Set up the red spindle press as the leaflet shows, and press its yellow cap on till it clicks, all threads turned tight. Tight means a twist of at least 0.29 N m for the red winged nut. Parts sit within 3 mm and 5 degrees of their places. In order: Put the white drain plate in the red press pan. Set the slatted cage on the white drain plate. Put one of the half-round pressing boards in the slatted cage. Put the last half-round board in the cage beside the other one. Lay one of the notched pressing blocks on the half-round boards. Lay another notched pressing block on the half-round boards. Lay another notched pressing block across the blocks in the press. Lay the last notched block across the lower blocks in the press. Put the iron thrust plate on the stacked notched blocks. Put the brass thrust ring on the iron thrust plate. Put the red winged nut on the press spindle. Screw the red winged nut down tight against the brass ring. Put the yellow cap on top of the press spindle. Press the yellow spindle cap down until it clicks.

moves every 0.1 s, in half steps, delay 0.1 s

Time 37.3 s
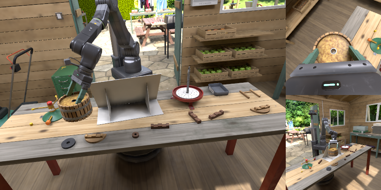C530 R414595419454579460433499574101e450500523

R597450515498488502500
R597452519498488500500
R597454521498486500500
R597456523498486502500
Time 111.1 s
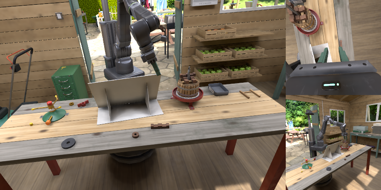C530 R509591451538593500502499400035e471493532

R463598455501504486500
R473606466501504488500
R480610472499502488500
R485612481499502488500
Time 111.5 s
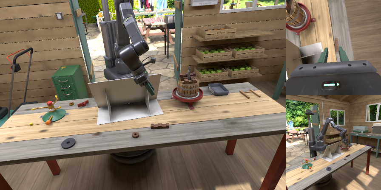C530 R502614442547588500500500400035e470504515

R489612487499502488500
R494606494499502488500
R498596496499502490500
R500580498499502492500
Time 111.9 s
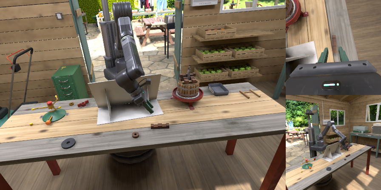C530 R501638439555584499499500400035e468518501

R500560502500502494500
R500530504500500496500
R500508502
R500498502
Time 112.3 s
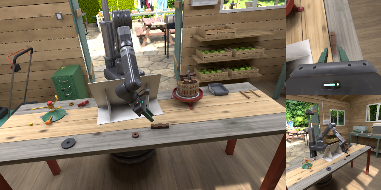C530 R500647439558582499499500400035e468524497

hold
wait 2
R504498504
hold
hold
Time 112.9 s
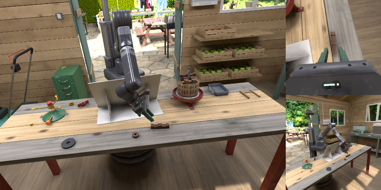C530 R501647439558582499498500400035e468524497

hold
R510518501500502500500
R518538499500504500500
R516542499
R510536501
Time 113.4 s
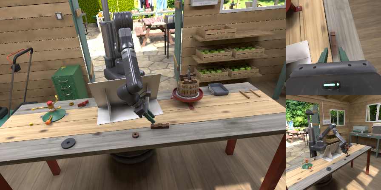C530 R503651439558582499497500400035e470527495

R504532502
R502526502
R500518502
R500510502
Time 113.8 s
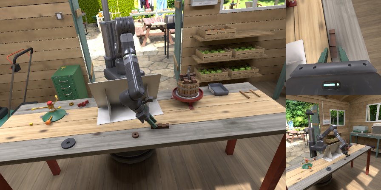C530 R504659439558582498497500400035e471533492

hold
hold
R500498502500500500465
hold
hold
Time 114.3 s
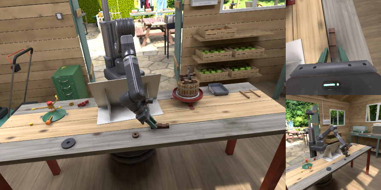C530 R504660439558582498497500400035e471533491

hold
hold
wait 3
R500480502
R506460500
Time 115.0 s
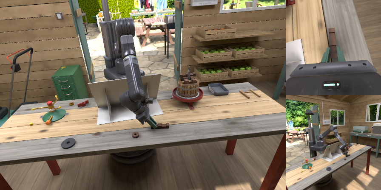C530 R504659439558582498497500400021e471532492

R535438489500498500500
R568422477500496500500
R588416477
R591416487498498500500
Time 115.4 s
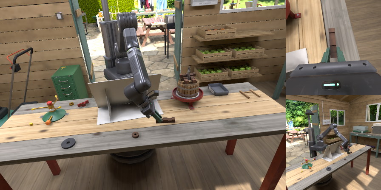C530 R517643434557582500498501400021e477525498

R592416501498496500500
R593418515
R594422529500498498500
R591424543500496498500
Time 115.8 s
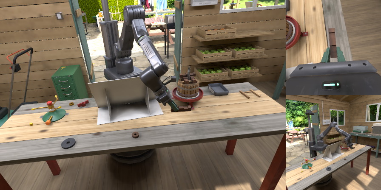C530 R535628436557582500500500400021e484520505

R584430560500496500500
R577438574500496500500
R568446587
R559454599500496500500
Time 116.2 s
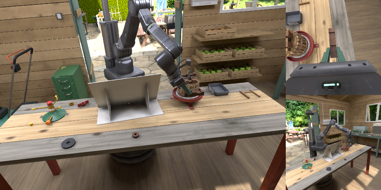C530 R555612452557582502503500400021e492508521

R544464612
R529474619500496498500
R513482619
R499492614502496500500
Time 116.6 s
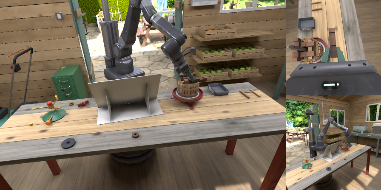C530 R562606475558582503505499400021e492499534

R486500607
R481508595500498500500
R485520567500498500500
R493532538
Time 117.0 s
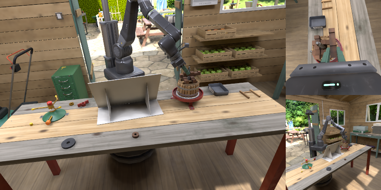C530 R560607497558582504507499400021e489491547

R497532518
R497522510
R498508504
hold
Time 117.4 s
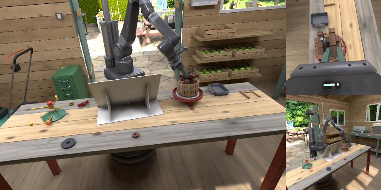C530 R559614500557582504508500400021e491492547

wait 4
R496500502
hold
hold
hold
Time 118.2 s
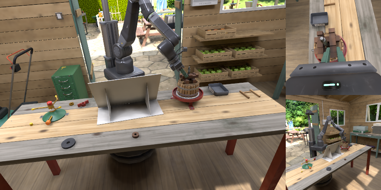C530 R559614500557582504508500400021e491493546

R498500502500502500500
R498504502500504498500
R498508502
R498510502
R498510502
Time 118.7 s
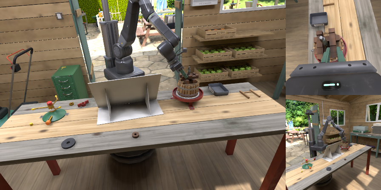C530 R559616501558581503506500400021e492493546

R498508502500500500514
hold
hold
hold
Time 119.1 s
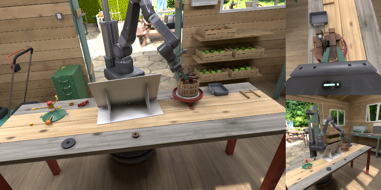C530 R559617501558581504506500400023e492494545

hold
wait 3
R488484499
R478466498
R467452491
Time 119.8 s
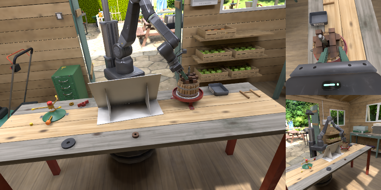C530 R557615500558581504506500400035e489492547

R460448477500504500500
R450454440500514500500
R443462405500520500500
R436466393500522500500
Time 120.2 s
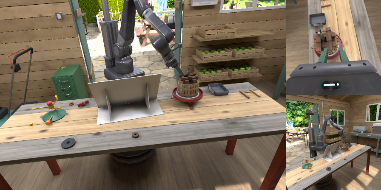C530 R548604491558581499499500400035e481489547

R430468396498522500500
R423468402498522500500
R419468406500522500500
R415470407500522500500
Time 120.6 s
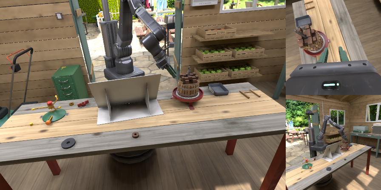C530 R532597467557581490482500402035e474489541

R408474413498522500540
R404478418498522500540
R400482422500522500540
R395486426500522500540
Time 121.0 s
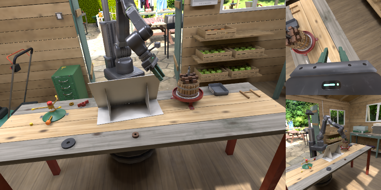C530 R511592448555581480466500406038e467491535

R393490430498522500537
R390494438498520500500
R386500443500520500500
R384506449500520502500
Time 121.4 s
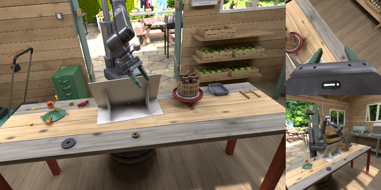C530 R487590432552581472452500413075e458494528

R383510453498520502500
R381518461498520500500
R380524467500520500500
R382532471500520500500
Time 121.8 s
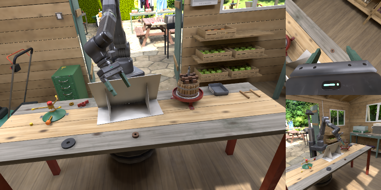C530 R460594422547581464439500421086e448498521

R384538475498520500500
R383544483498520502500
R384550489500520502500
R390560494500518500500
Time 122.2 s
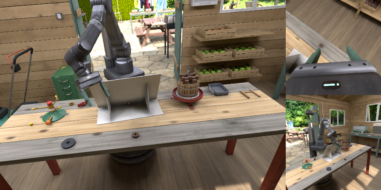C530 R434603417541581457427500431086e436505514

R392566496500518500500
R396572500500520500500
R401578505498520502500
R407584507498520502500
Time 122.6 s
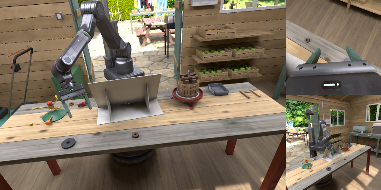C530 R412617416536581453419501441086e427512509

R413586509500520500500
R423586510500518500500
R435582511500516500500
R449568510500514502500
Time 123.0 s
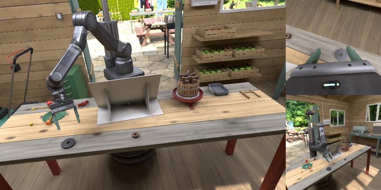C530 R391639417528580447411501454086e413527502

R463552507498510502500
R480526504498506500500
R494506504
hold
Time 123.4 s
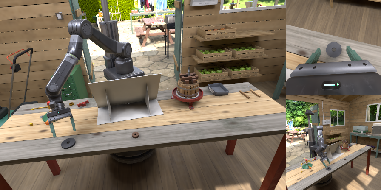C530 R384649418524580445408500460086e409532501

hold
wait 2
R502498502
R504498502
hold
